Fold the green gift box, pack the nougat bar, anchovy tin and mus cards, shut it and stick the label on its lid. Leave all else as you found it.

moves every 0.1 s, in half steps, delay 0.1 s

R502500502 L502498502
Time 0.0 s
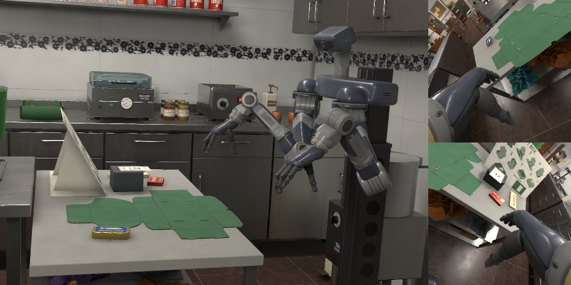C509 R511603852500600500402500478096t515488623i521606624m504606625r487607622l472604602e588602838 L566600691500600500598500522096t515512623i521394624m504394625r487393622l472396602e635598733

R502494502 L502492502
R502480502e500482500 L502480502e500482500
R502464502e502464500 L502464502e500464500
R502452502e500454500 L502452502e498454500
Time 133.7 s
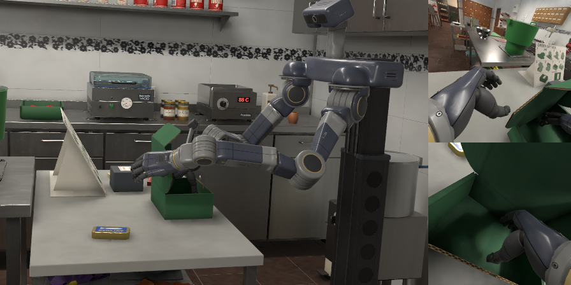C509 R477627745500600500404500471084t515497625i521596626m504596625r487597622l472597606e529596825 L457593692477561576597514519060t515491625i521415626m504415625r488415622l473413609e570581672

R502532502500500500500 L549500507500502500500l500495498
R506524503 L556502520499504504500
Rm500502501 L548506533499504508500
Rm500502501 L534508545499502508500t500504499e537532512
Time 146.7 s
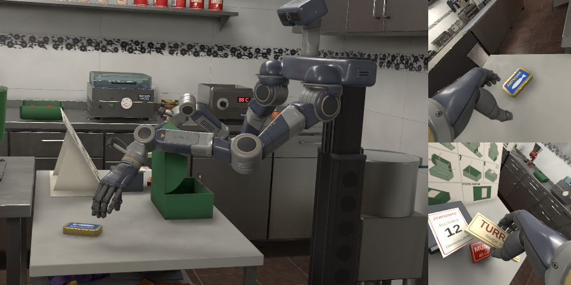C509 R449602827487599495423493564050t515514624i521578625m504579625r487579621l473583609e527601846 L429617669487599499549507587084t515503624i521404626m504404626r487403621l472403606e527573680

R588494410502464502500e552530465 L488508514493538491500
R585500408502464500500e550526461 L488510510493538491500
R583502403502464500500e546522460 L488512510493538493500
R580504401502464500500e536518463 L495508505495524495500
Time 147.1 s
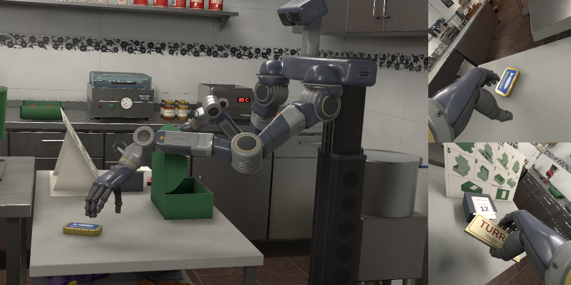C509 R468602807486599492409491541050t515514624i521578625m504579625r487579621l473583609e540608838 L426619672494600496573507568084t515503624i521404626m504404626r487403621l472403606e527573679

R574506400502464498500e521512471
R564506394505464497500
R557506391505464497500
R543506389505466495500e410478497
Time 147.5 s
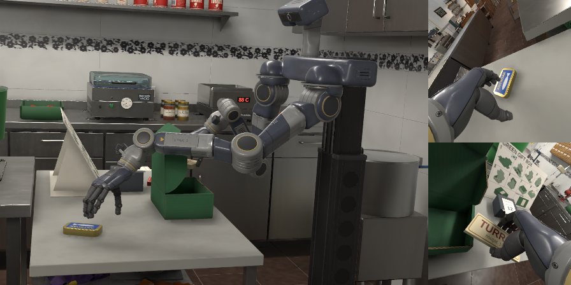C509 R483603784489599492402490515050t515514624i521578625m504579625r487578621l473583609e544611832 L425620672495600495578507563084t515503624i521404626m504404626r487403621l472403606e527573679

R529504385507466493500e383468482
R509502384507468493500e383462456
R491502383507468493500e397460442
R469500386507468493500e407452444 L502498500
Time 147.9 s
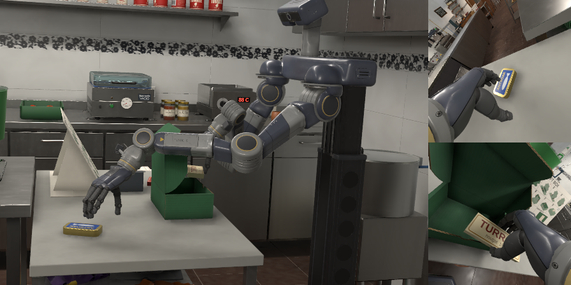C509 R488604759496600496401495489050t515514624i521578625m504579625r487578621l473583609e522605826 L425620672495600495577507563084t515503624i521404626m504404626r487403621l472403606e527573679

R453500398507470493500e418446451
R463498438503480494500e452464473
R485496480e483488491
hold
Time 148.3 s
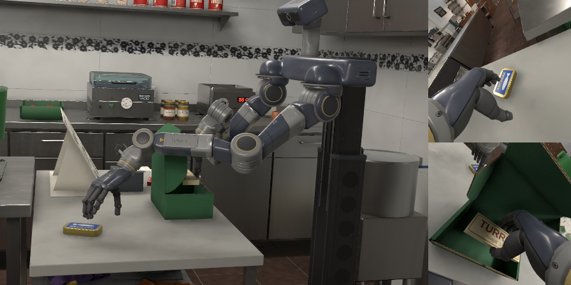C509 R481605741501600501404501471050t515514624i521578625m504579625r487578621l473583609e506595815 L425621672495600495577507563084t515503624i521404626m504404626r487403621l472403606e527573679

hold
hold
hold
R500500502
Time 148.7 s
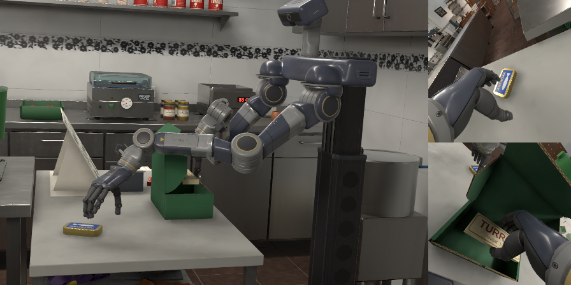C509 R481604741500600500404500471050t515514624i521578625m504579625r487578621l473583609e506595815 L425620672495600495577507563084t515503624i521404626m504404626r487403621l472403606e527573679

R499500504 L502498502
R499498504 L502498502
hold
hold
